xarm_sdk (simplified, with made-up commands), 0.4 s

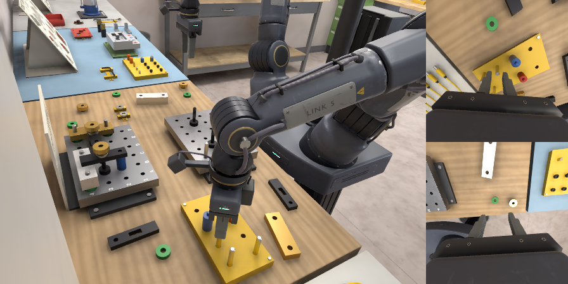R 285 -382 173, 0 0 -100, 0 -100 0, 50. L 509 291 85, 0 0 -100, -57 -82 0, 24. Base. Camera 733 600 540, -42 -70 -57, -88 46 8
right.set_servo_cartesian([284.9, -381.6, 172.6, -179.9, 0.2, 0.1])
right.set_gripper_position(388)
left.set_servo_cartesian([509.5, 290.9, 84.7, 179.8, 0.2, -34.9])
left.set_gripper_position(182)
base.move(0.0, 0.0, 0.0)

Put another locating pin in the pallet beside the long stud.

right.set_servo_cartesian([285.0, -381.5, 172.6, -179.8, 0.2, 0.1])
left.set_servo_cartesian([508.9, 290.4, 69.7, 179.9, 0.2, -34.9])
base.move(0.3, -0.1, 0.0)
